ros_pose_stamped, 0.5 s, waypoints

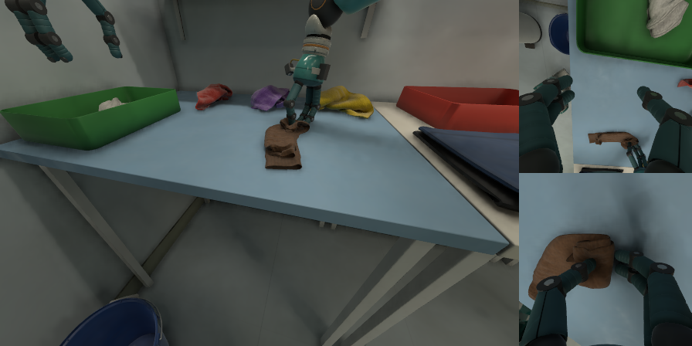R 581 -286 20, -6 18 -98, 31 -93 -19, 25, tips 0 -22 145, 12 21 146, -12 21 146. L 640 125 176, 1 0 -100, 87 -50 1, 90, tips 0 54 145, 12 -53 147, -12 -53 147. Base. Head -20 35. Camera 182 -30 175, 77 -28 -58, -34 -94 0
right_pose: {position: {x: 0.5813, y: -0.2855, z: 0.0200}, orientation: {x: -0.983, y: -0.161, z: 0.014, w: 0.093}}
right_gripper: {position: 0.0254}
right_thumb: {thumb_x: 0.0000, thumb_y: -0.0217, thumb_z: 0.1451}
right_index: {index_x: 0.0115, index_y: 0.0208, index_z: 0.1463}
right_middle: {middle_x: -0.0115, middle_y: 0.0208, middle_z: 0.1464}
left_pose: {position: {x: 0.6398, y: 0.1254, z: 0.1761}, orientation: {x: 0.865, y: 0.502, z: 0.004, w: 0.001}}
left_gripper: {position: 0.0898}
left_thumb: {thumb_x: 0.0000, thumb_y: 0.0541, thumb_z: 0.1454}
left_index: {index_x: 0.0115, index_y: -0.0530, index_z: 0.1468}
left_middle: {middle_x: -0.0115, middle_y: -0.0525, middle_z: 0.1466}
base: {forward: 0.0000, left: 0.0000, turn_left: 0.000}
head: {pan: -0.349, tilt: 0.619}

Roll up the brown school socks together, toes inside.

right_pose: {position: {x: 0.5800, y: -0.2824, z: 0.0170}, orientation: {x: -0.982, y: -0.161, z: 0.015, w: 0.094}}
right_gripper: {position: 0.0161}
right_thumb: {thumb_x: 0.0000, thumb_y: -0.0175, thumb_z: 0.1450}
right_index: {index_x: 0.0115, index_y: 0.0168, index_z: 0.1463}
right_middle: {middle_x: -0.0115, middle_y: 0.0167, middle_z: 0.1463}
left_pose: {position: {x: 0.6401, y: 0.1252, z: 0.1756}, orientation: {x: 0.865, y: 0.502, z: 0.003, w: 0.001}}
left_gripper: {position: 0.0902}
left_thumb: {thumb_x: 0.0000, thumb_y: 0.0544, thumb_z: 0.1454}
left_index: {index_x: 0.0115, index_y: -0.0535, index_z: 0.1467}
left_middle: {middle_x: -0.0115, middle_y: -0.0529, middle_z: 0.1466}
base: {forward: 0.0001, left: 0.0000, turn_left: 0.000}
